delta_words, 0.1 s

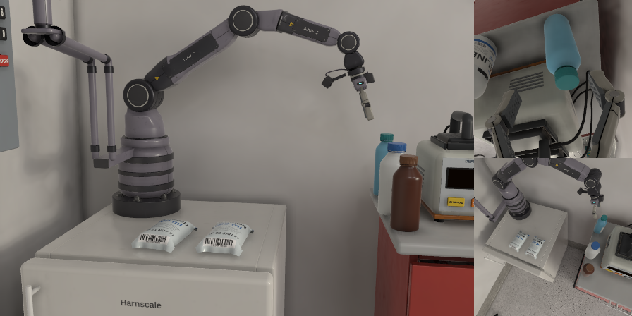R 355 110 1333, 30 95 -6, 17 1 98, 68. Camera 406, 0 17 99, 100 0 0

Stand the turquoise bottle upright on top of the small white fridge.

R right 24 down 2 away 10 tipright 1
